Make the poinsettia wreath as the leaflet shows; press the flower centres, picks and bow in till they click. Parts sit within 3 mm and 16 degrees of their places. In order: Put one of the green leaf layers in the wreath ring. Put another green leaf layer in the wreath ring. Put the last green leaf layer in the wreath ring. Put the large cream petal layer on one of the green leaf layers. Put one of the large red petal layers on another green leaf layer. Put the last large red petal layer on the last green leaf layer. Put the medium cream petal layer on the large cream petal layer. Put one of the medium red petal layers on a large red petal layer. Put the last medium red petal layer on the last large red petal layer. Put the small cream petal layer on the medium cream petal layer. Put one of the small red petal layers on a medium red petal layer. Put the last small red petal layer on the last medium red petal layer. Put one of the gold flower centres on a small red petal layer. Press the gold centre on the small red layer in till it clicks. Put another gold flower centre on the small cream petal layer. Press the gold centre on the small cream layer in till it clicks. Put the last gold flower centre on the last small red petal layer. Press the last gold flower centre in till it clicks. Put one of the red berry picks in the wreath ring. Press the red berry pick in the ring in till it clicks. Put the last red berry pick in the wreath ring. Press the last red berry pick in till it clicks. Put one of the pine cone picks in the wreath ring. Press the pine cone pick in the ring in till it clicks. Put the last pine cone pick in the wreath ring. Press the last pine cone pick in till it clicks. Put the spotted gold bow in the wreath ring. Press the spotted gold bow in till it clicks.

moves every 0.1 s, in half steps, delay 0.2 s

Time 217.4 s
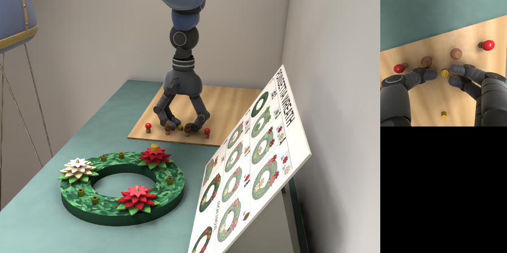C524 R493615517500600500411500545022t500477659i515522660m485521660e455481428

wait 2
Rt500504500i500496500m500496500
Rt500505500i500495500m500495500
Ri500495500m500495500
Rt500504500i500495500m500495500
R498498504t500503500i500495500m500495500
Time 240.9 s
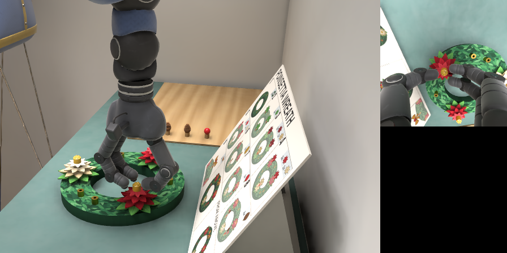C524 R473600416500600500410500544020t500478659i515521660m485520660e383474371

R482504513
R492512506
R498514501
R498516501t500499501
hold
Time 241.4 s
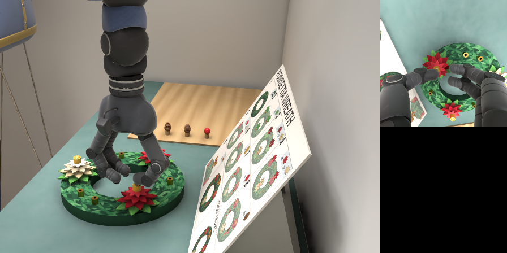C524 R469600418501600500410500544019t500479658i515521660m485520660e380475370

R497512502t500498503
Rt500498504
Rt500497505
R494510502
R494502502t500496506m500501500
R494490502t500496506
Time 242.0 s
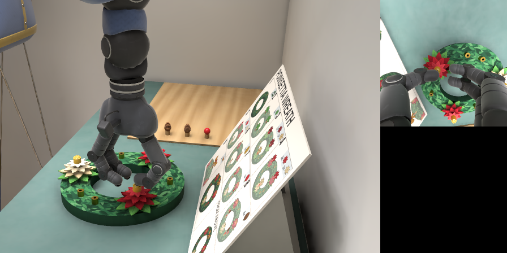C524 R470601418501600500410501544018t500479656i515521660m485520660e381475370

R500482510500502503500t500496506
R509478523500504503500
R517480542500508500500t500500499e535484515
R527486562500512500500t500502497
R534488579500516500500t500502497
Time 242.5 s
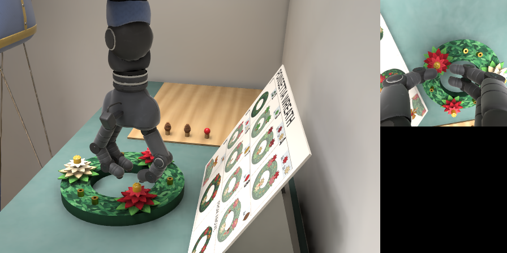C524 R471597421500600500411500546023t500475662i515521660m485521660e382474371

R540492592500518500500t500501498
R545494598500518500500e585488545
R544496601500518500500
R544496601500520500500
R544496601502520499500
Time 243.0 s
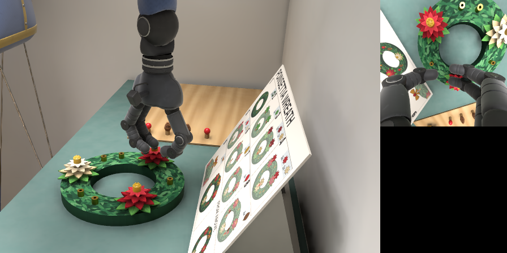C524 R482596444500600499420500559021t500477659i515521660m485521660e402470380

R543496599502520499500e580502558
R543498599502520499500e578500562
R545498603502518499500e575502565
R544500601500518500500e574512567
R546500600500520500500e572512571
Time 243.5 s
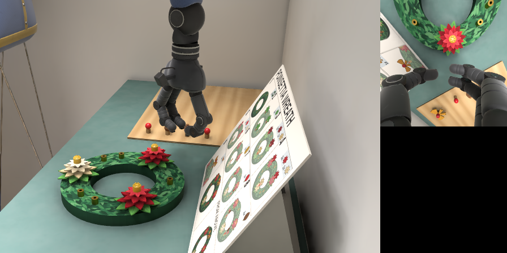C524 R495596471500600500432500574021t500477659i515521660m485521660e426469396

R544506601500520497500e567516570
R540512594500518497500e559518571
R535516581502516499500
R525522556500512500500
R514524534499508498500
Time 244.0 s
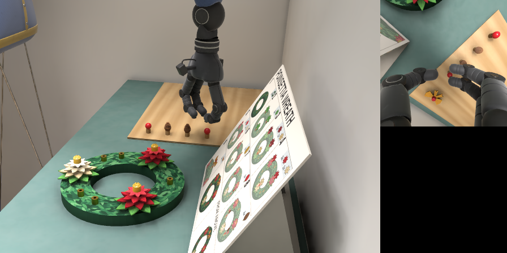C524 R507599498500600500447500585021t500477659i515521660m485521660e446471416

R505524518500506497500
R500516507
R498508501
R497506502
hold
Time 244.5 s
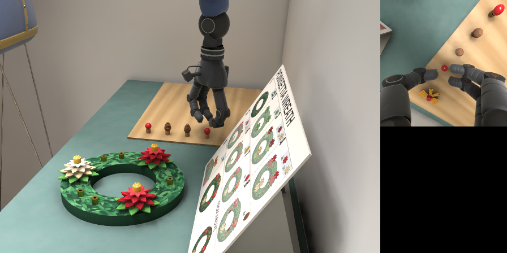C524 R511605504500600500452500588021t500477659i515521660m485521660e452476424

R500500503
hold
hold
hold
R498512501
R498526501
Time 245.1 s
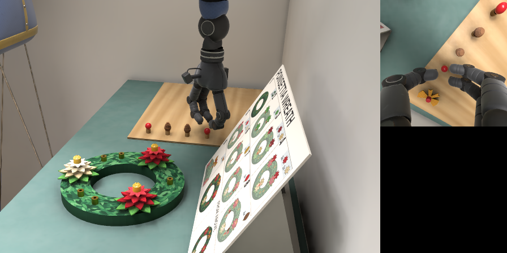C524 R511606504500600500452500588021t500477659i515521660m485521660e452477424

R497530502
R497522502
R497514502500500500500
R498506501
hold
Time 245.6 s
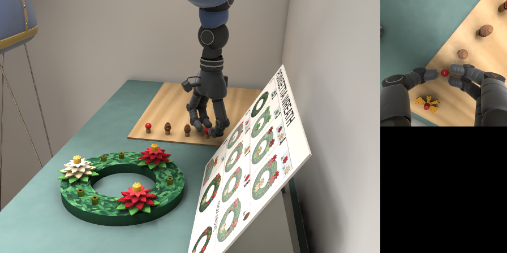C524 R511612504500600500452500588021t500477659i515521660m485521660e453481425

hold
hold
Rt500505500i500495500m500495500
hold
Ri500495500m500495500
Rt500504500i500495500m500495500
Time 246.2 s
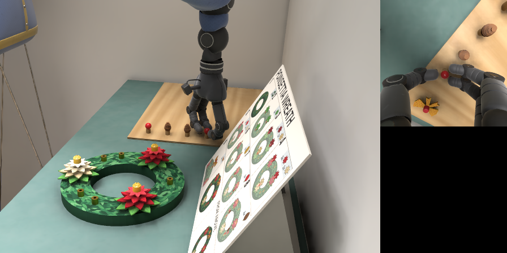C524 R511613504500600500452500588016t500480659i515518660m485519660e453482425

Ri500495500m500495500
Rt500504500i500495500m500495500
Rt500499500i500499500m500499500
Rt500501499i500499499m500499499
Rt500502497i500498498m500499498
